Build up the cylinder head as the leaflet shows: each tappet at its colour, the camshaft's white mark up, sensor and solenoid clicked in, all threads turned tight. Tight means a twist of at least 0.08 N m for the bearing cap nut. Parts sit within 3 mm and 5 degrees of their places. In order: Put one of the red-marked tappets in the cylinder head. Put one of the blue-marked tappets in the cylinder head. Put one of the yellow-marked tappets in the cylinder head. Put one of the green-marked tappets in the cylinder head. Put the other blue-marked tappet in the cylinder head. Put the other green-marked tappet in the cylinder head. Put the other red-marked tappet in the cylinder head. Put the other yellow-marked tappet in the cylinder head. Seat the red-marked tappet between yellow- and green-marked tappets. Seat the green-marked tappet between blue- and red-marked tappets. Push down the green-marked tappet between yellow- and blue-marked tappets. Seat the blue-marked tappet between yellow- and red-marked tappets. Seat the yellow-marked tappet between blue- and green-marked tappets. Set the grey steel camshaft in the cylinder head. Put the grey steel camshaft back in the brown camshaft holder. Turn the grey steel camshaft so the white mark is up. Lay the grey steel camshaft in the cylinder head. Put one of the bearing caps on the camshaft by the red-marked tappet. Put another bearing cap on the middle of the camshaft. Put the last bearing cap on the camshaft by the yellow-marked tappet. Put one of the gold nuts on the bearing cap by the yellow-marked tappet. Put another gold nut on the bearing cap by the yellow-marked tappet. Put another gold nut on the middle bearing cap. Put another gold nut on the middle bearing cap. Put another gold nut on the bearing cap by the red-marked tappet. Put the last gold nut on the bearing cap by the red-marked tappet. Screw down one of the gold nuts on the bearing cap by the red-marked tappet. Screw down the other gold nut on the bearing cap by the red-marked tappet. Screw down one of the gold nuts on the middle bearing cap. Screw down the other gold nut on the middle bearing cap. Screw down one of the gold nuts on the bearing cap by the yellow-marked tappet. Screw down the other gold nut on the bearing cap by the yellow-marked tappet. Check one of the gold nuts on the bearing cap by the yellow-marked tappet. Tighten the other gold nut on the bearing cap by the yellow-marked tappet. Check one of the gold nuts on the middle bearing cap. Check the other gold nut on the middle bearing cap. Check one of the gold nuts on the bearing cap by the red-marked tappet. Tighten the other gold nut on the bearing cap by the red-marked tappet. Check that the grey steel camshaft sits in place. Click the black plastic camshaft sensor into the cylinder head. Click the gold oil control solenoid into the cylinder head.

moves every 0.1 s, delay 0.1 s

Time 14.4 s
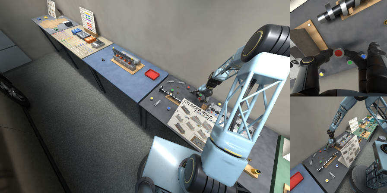C555 R630705387500600501469500595029t500473675i530601675m500525677r470601674e597542326

R523459469499539501500m500486496r500497501
R523463469499539501500
R524470467499538500500
R525481467499536500500r500498501
R521504472499529500500
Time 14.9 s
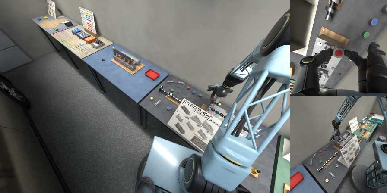C555 R642684370500600501539499592029t500473675i530601675m500525678r470596676e590527313

R517525479499519500500
R510534487499509500500
R504531494500503500500
R501523497
R501515499
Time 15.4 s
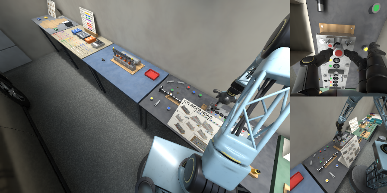C555 R649694360499600500566501575029t500473675i530601675m500525678r470595677e596532316

R500508500
hold
hold
hold
hold
